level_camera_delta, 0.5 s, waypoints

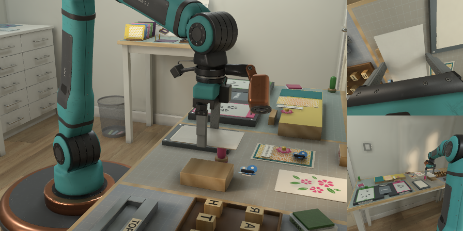R 80 331 850, 0 100 0, 33 0 94, 105. Base. Camera 422, 0 32 95, 100 0 0

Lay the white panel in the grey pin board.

R553500713501500500499 B500500500
